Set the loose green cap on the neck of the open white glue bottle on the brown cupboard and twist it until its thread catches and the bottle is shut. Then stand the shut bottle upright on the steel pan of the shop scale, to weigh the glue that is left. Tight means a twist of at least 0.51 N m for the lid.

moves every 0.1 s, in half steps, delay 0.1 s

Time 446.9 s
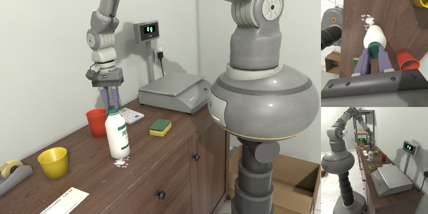C523 R450582452499600500401499515023e495458423

R500542500500556497500
R500542500500562497500
R500542500500566497500
R500542500501568498500
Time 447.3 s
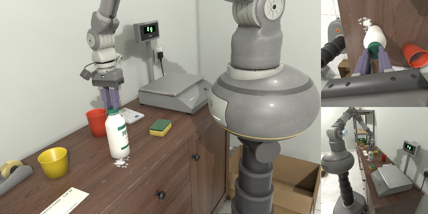C523 R450582452499600499410499544023e495460420

R502540501501568498500
R503540500500568497500
R503540500500568497500
R503540500500570497500
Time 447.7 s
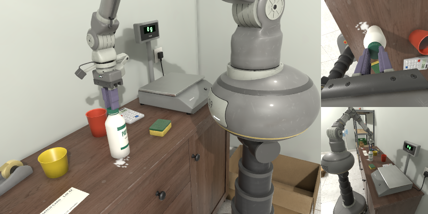C523 R450582453499600500431499572023e495462417

R503540497500570497500e487540471
R496502499500490500500e500498503
hold
hold
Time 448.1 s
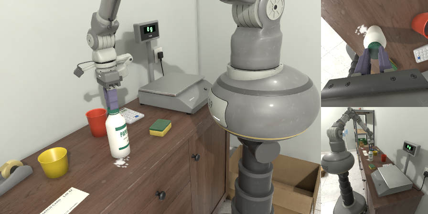C523 R450582453499600500443500582023e495463414

hold
hold
R499512502
R500522500498502499500
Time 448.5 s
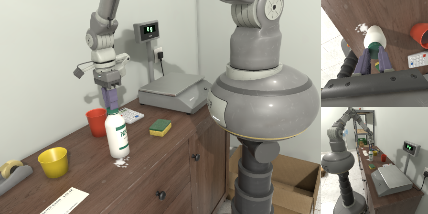C523 R449582453499600500434500575023e495462416

R500530500500514497500
R500538500500530497500
R500540500501546498500
R500540500501558498500
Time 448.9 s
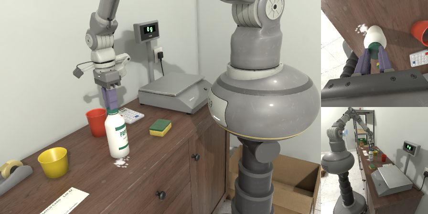C523 R449582453499600500440500580023e495463416

R501540498500564497500
R501540498500568497500
R503540497498570499500
R503540497498572499500
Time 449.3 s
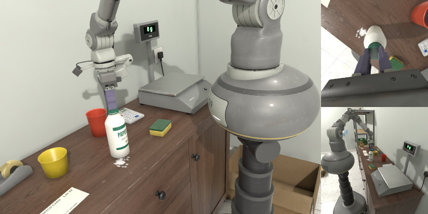C523 R449582453499600500468500595023e494465413

R503540497498572499500
R501540496500570497500
R501540496500570497500
R500540497498568499500
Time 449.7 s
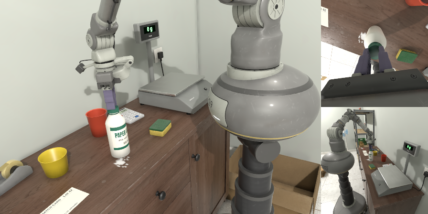C523 R449582453499600500508500600023e495467409

R494502501500492500500
hold
hold
hold
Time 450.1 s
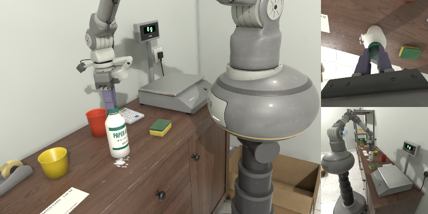C523 R449582453500600500508500600023e495467409

hold
R500516500
R500528500498502499500
R500538500498514499500
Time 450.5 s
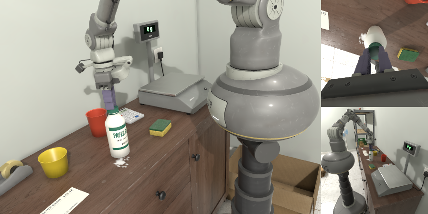C523 R449582453499600500505500600023e495467410

R500546500498530499500
R500548500500546497500
R501548498500558497500
R494502501500498500500
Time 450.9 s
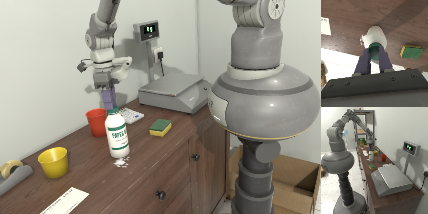C523 R448582454499600500523500597023e494468409

R494502501500488500500
hold
hold
R498504499
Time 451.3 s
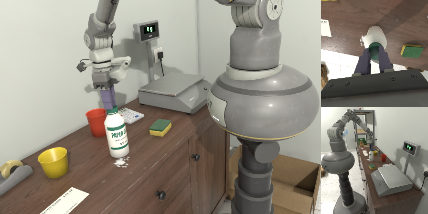C523 R448582454500600500518500598023e494468410

hold
R498500499
R498494499
R500492500498488499500
R503492503498472499500
R505496504500440500500
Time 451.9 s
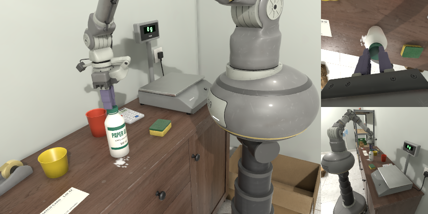C523 R448581454500600500515500599022e494467410

R502498504499412502500
R500500503499414502500
R500498500500440500500
hold
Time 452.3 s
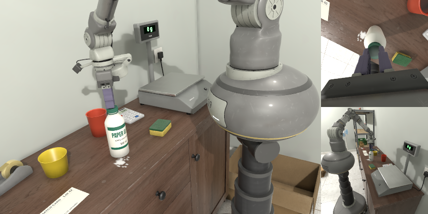C523 R448581454500600499475501597022e494464415

hold
hold
hold
R502512501
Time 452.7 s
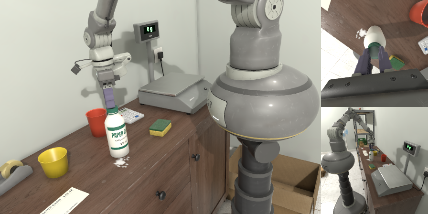C523 R448581454500600500468500595022e495463415

R502522501500504500500
R500532500500516500500
R500534500500534500500
R500536500500550500500
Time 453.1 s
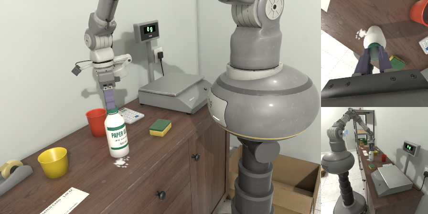C523 R448582454499600500473500596022e494465415

R501536498500560500500
R501536498500566497500e488538477
R501536498500568497500e489538476
R500536497500570497500e488538477
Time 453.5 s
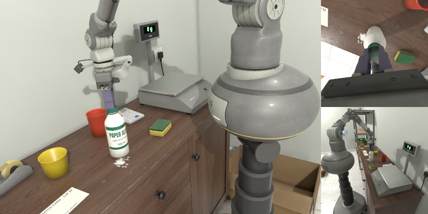C523 R448582454499600500501500600022e494466413

R500536497498570499500e490536481
R500536497498570499500
R500536497498570499500
R500536497498570499500
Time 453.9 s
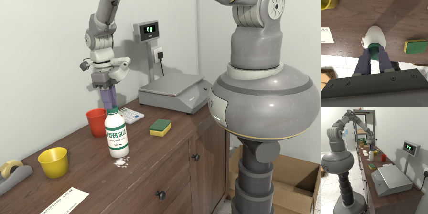C523 R448582454500600500540501592023e494470409

R500536497500566500500
R500536497500550500500
hold
hold
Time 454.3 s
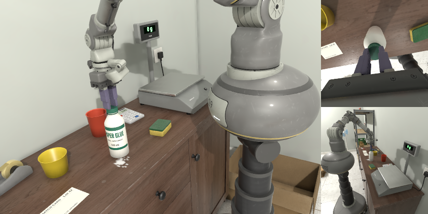C523 R448582454499600500563501578023e494471407

hold
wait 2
R500514497500502497500
R500496497500500497500
R501492498
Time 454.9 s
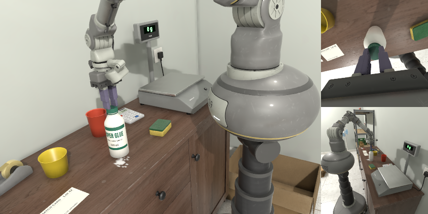C523 R448582454499600500565500576023e494471407

R503492500500500500530
hold
hold
hold
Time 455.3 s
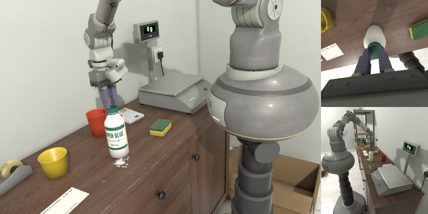C523 R448581454500600500565500576022e494470406

hold
hold
R500502500
R500516500
